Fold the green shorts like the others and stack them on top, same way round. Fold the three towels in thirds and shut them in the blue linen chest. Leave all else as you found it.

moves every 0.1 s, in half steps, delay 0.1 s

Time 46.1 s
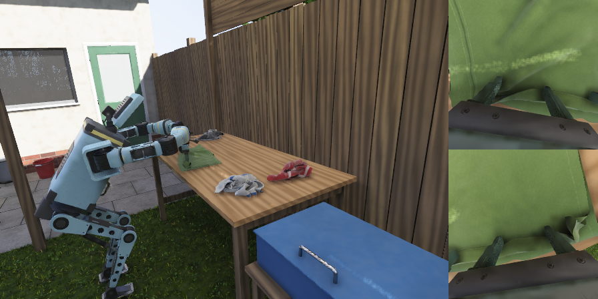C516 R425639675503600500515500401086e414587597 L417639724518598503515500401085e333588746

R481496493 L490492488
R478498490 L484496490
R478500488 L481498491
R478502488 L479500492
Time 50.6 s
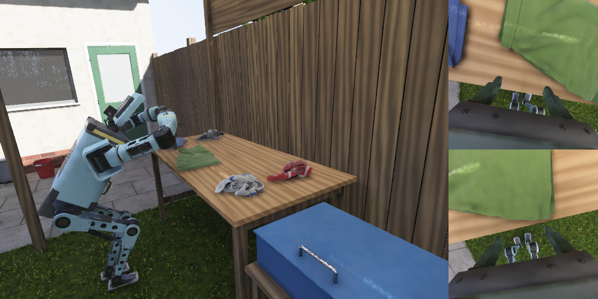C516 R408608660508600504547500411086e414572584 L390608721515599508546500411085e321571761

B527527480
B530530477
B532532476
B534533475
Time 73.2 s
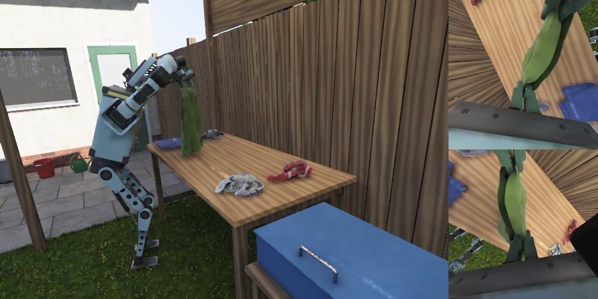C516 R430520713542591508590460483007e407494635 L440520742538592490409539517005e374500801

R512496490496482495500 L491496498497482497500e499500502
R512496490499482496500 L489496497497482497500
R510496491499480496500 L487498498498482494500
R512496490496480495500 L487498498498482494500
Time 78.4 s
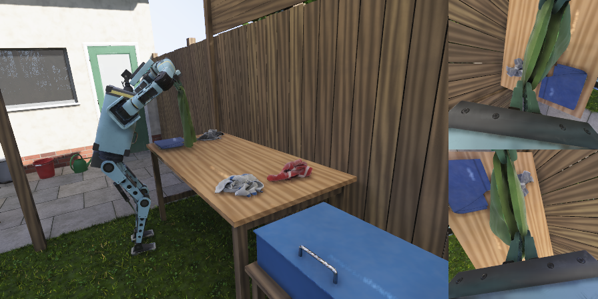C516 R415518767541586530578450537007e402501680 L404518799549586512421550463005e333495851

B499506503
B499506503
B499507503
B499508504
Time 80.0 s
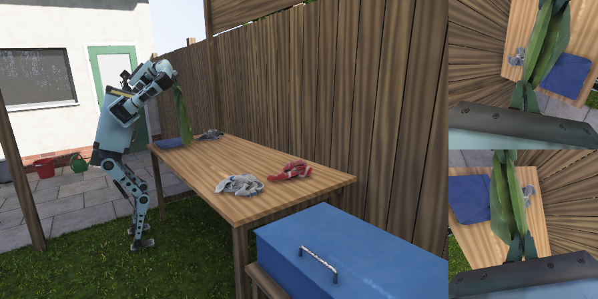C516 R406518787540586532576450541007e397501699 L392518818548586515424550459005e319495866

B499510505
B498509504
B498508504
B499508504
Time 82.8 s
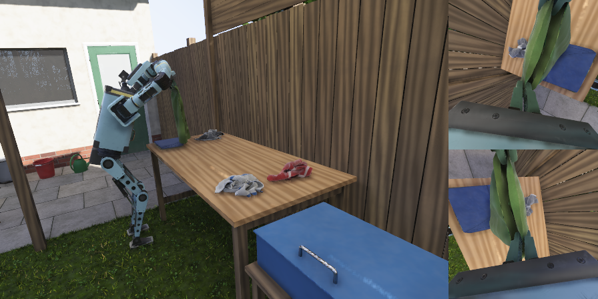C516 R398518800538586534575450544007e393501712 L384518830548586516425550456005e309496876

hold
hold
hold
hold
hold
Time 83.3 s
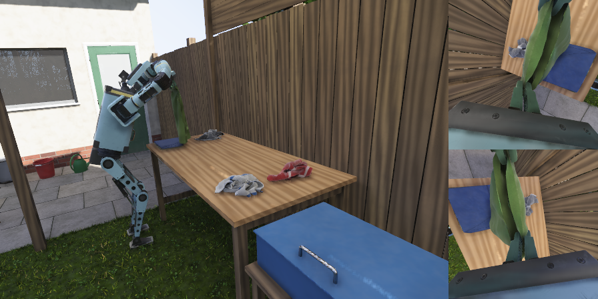C516 R398518800538586534575450543007e393501712 L384518830548586516425550456005e309496876

hold
hold
hold
hold
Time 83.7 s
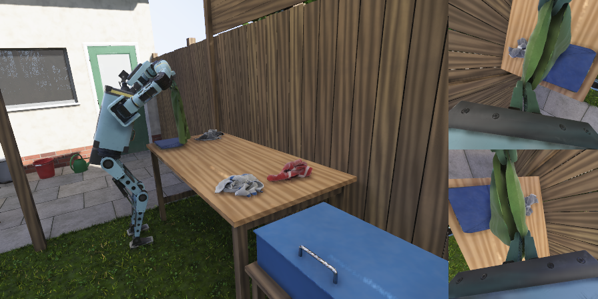C516 R398518800538586534575450543007e393501712 L384518830548586516425550456005e309496876

hold
R493500511500498500500 L491502511500498500500
R486504523499498502500 L482504524499498502500
R482504530499498502500 L480506531499498502500
R484504530499498502500 L480506531499496502500
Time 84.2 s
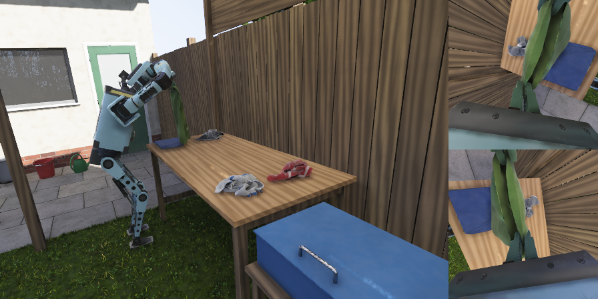C516 R396519804537587534575451544007e392501714 L382519833547587516425549455005e308496878

R485504527499498502500 L481504527499496502500
R485504525498498501500 L481504527499498504500
R483504526498498501500 L479506527499498504500
R483504528499498502500 L480506529499496502500
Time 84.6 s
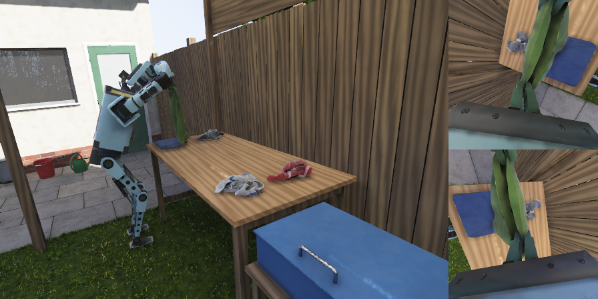C516 R393520810535588533575452546007e391500721 L378520840544588516425546453005e304499882

R483504528497496503500 L480506529499496502500
R485504527 L481506529e475504516
R485504525498498501500 L481504529501496502500
R486504523499498502500 L481504527499496502500
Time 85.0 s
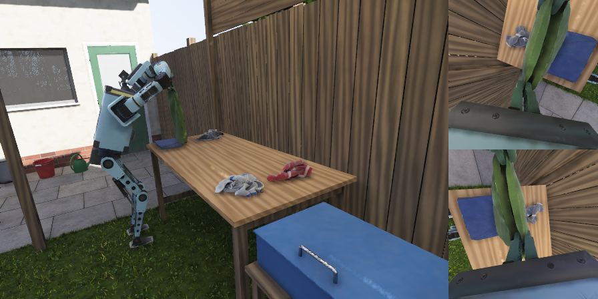C516 R389521816533589533575455548007e390500727 L374522846543589516425545451005e299501886

R492502515 L488504516
hold
hold
hold
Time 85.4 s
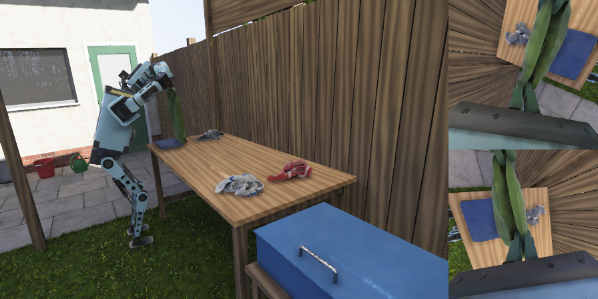C516 R388522819531589533575456549007e389500731 L372522849542590516425544450005e296502889

L498498501
R499500498
hold
hold
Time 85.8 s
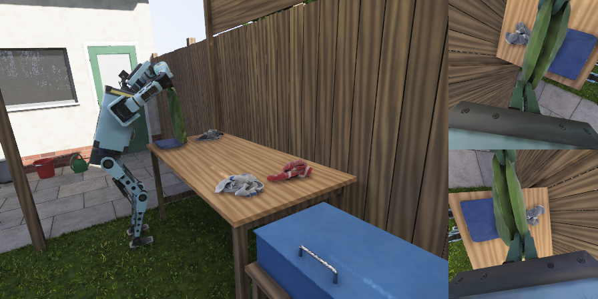C516 R387522819531589533575456549007e389500731 L372522849542590516425544450005e296502889

hold
hold
hold
hold
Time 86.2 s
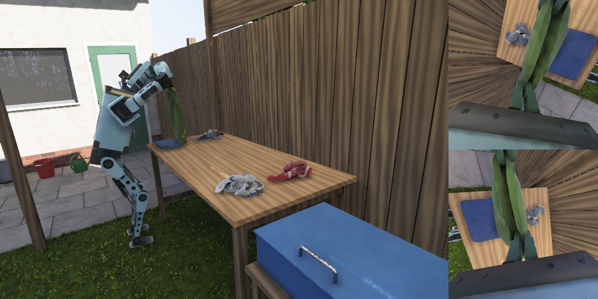C516 R387522819531589533575456549007e389500731 L372522849542590516425544450005e296502889

R501510496497500503500 L498510501499500504500
R500522494495500506500e503504497 L498522499498500509500
R500526494493500506500 L498526499499498511500
R498526494493502506500 L496526499497498509500
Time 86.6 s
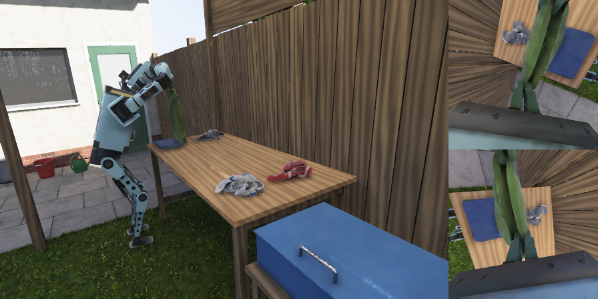C516 R387525819529591531576459550007e389501731 L371525848538591515424540449005e297503889

R496526495494502508500 L493526498497500509500
R496526493494500508500 L493526498497500509500
R495526491494500508500 L493524498497500509500
R493526492494500508500 L491526497497498509500
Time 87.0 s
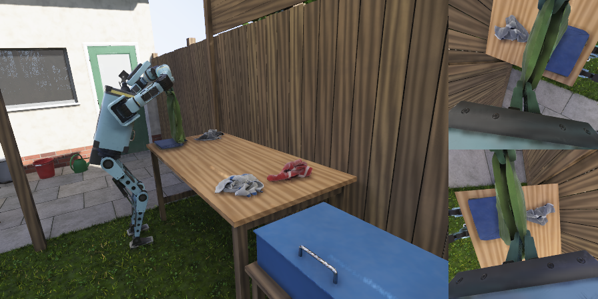C516 R386530819524593528579464551007e391504731 L370530848533594512422534448005e298505889

R491526490494500508500 L488526495497498509500
R486526488494500508500 L484526494497500509500e501504502
R483524486494500508500 L481526491495500512500e497502503
R483524484495500510500 L478524490495500512500
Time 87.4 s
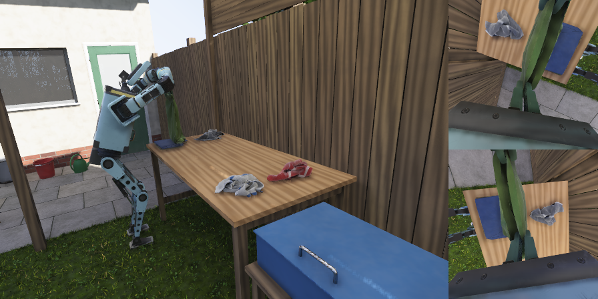C516 R384536817518595525580471552007e392507732 L368536846527596509420528447005e298507890

R481526485493500511500 L478526490495500510500
R478524484492502509500 L476526490497500509500
R476524484494500508500 L474524489497500509500
R476524482494500508500 L471524488497498511500
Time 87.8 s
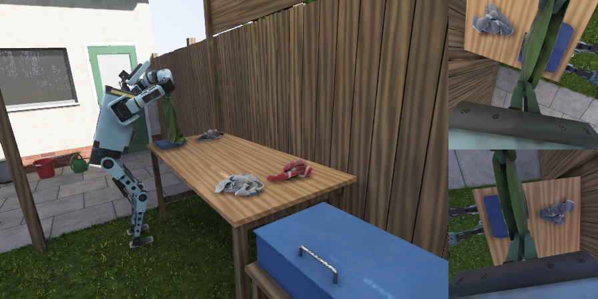C516 R379541814511597521582479553007e394509731 L363541844520598505418520446005e298509892

R475526480492500509500 L471526486495500512500
R475524480492500509500e506508492 L473526487495500510500
R476524482495500510500e506508492 L474524489497500509500
R476526482495500510500 L471524488497500511500
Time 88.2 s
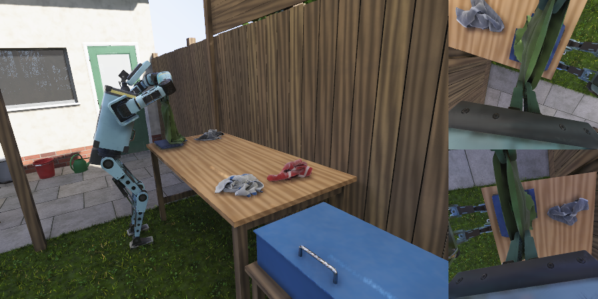C516 R373547811504598517583487554007e395512731 L357547841513599502417512446005e297511893

R478528482492500509500 L473528487495500512500
R478524484492500509500 L476526489495500512500
R478524484494500508500 L476526490497500509500
R480526483494500508500 L476526490497500509500
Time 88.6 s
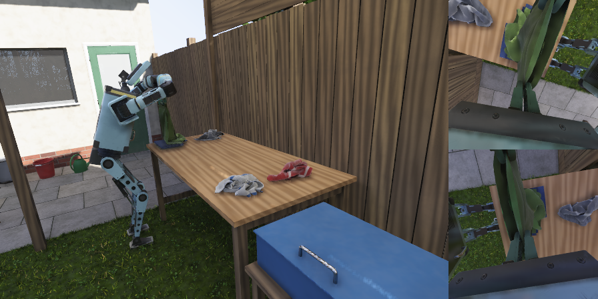C516 R367553808497599513584496554007e397515730 L351553837505600498416503445005e297513894

R480526483493500511500 L474526489495500512500
R480526483493500511500 L476526490495498512500e499506502
R481526485494500508500 L476526490497500511500
R478526484494500508500 L476526490497500509500
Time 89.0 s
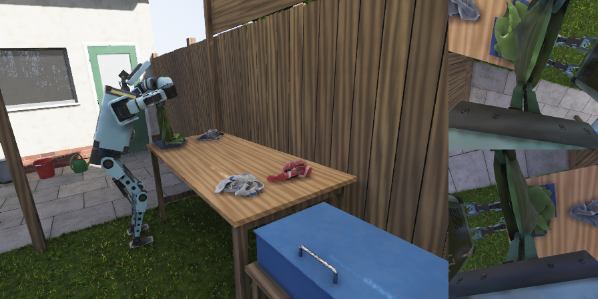C516 R363558806490599510584503554007e398519730 L347558835499600494417496445005e297516895

R478528484492500509500 L476528490497500509500
R480526483492500509500 L476526490495500512500
R480526483492500509500 L476526489495500512500
R480528483492500509500e505514496 L474528489497500511500
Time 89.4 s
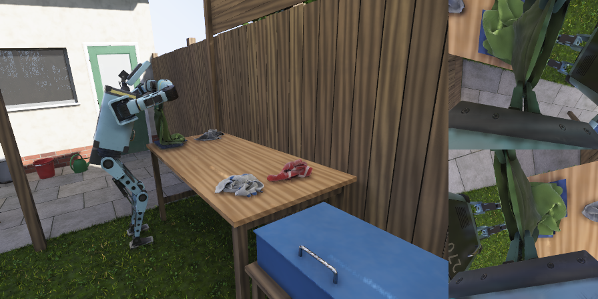C516 R357564803483598506584511553007e399523730 L342564832492599490417487445005e297518896

R478528484494500508500e505510494 L474526491497500509500
R478526484494500508500 L474526491495500510500
R480526483492500509500 L476526489495500512500
R480528483493500511500 L476528489497502511500
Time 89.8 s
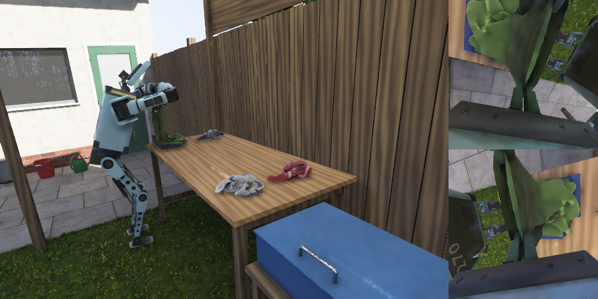C516 R352570800477597503583518553007e400526730 L336570830485598486419480446005e296522898

R480528483495500510500 L476528490497502509500e501508502
R480526483494500508500 L476526490497500509500
R488516487 L484514494498500507500
R496506493
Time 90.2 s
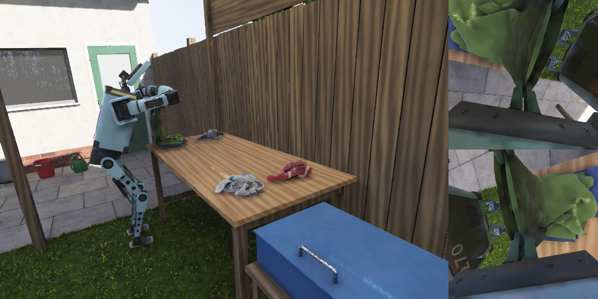C516 R348575798470595500582526552007e401531730 L332575827479596483420473447005e297524898

hold
hold
hold
hold
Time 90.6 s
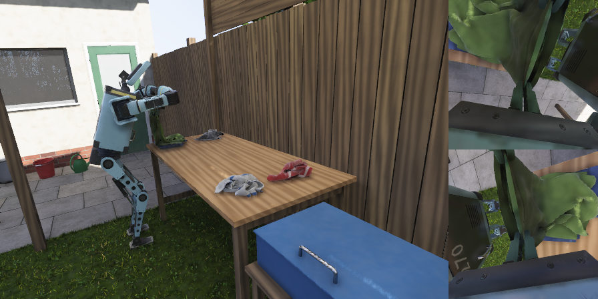C516 R348576797470595499582526552007e401531730 L332575827479596482420472447005e297525898

hold
hold
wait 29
R513484500499498496500 L509484508503500497500
R525466507502498491500 L520468513506500492500
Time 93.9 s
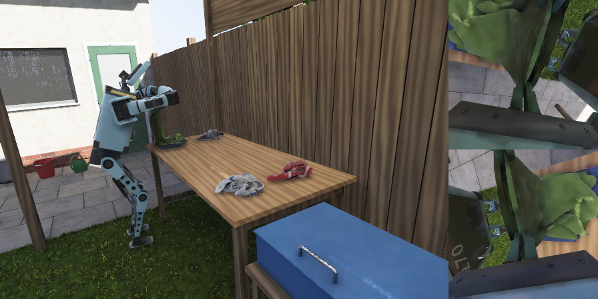C516 R348576797470595499582526552007e401531730 L332575827479596482420472447005e297525898

R528458510503500489500 L525462513507500489500
R528460508502500487500 L525462513505502490500
R528460508502498487500 L527462513505500490500
R528460510503498489500 L527462513505500490500
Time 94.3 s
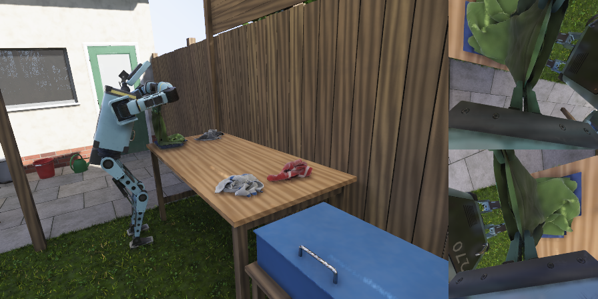C516 R353568800477597502583519552007e400526731 L337568829486598486418480446005e296521897

R528460510503500489500 L527462513507500489500
R528460510505500488500e489466499 L527464513507500488500e500478492
R528462510505498488500 L529464512505500488500e496476493
R529462512502498487500 L529464512505500488500
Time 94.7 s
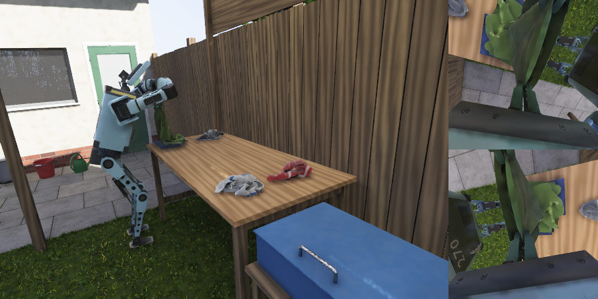C516 R360558803486599506584509553007e398520731 L343559832495599490417491445005e296517896

R529464512502500487500 L528466510505500490500
R529460512505500488500 L530462510505500488500
R529462512505500488500 L530466510505500488500
R529464512503498489500 L529466512505500488500
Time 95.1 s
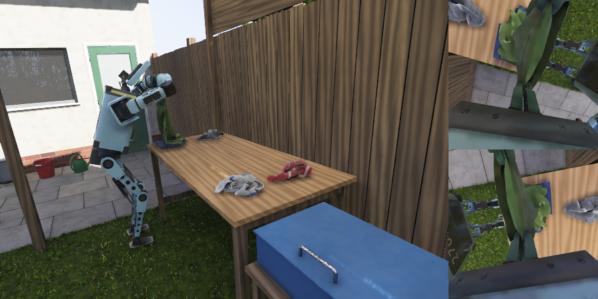C516 R365551806494600508584501554007e396515731 L349552835502600493417498445005e297513894

R527464513503498489500 L529466512505500488500
R527464515505500488500e489474497 L531468512507500488500
R529464514505500488500 L530468510507500488500
R529466512505500488500 L530468510505500488500
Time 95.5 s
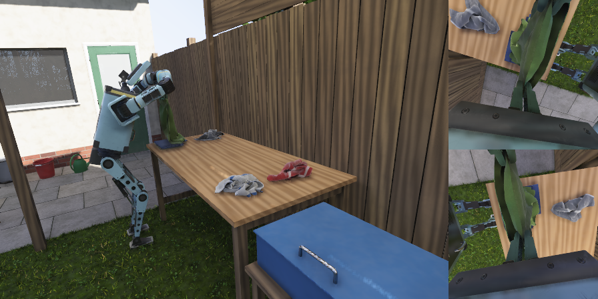C516 R372542809504599511583491554007e394510732 L356544838512599497417509445005e297510893

R529466512505500488500 L530468510505500488500
R529462512505498488500 L531466512505500488500
R531462512505498488500 L530466510505500488500
R530462510504500486500 L530464510504500486500
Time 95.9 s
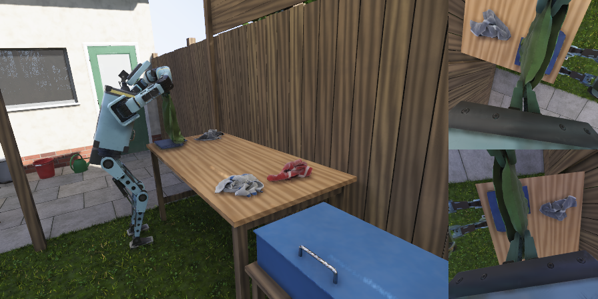C516 R379535812512598515582482555007e392506733 L363536840521598501418518445005e299508891

R530462510504500486500 L530464510504500486500e499482490
R530462510505498488500 L532466509505498488500
R530464510505498488500 L532466509505498488500
R532466509504500486500 L532468509504500486500
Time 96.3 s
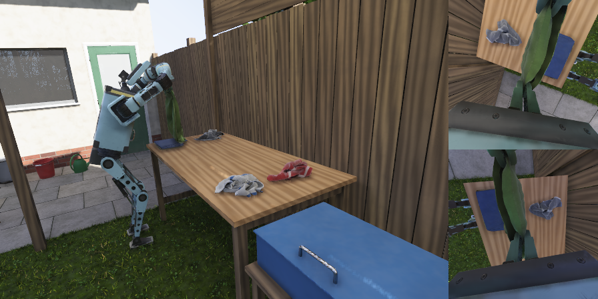C516 R385526814521596518579473554007e389502733 L370529842530595504421527446005e300504888

R533468511504500486500 L532472509504500486500
R533472513505498488500e489484499 L534476511504498486500
R535478512505498488500 L537480512504498486500
R537482512504500486500 L537486512505500488500
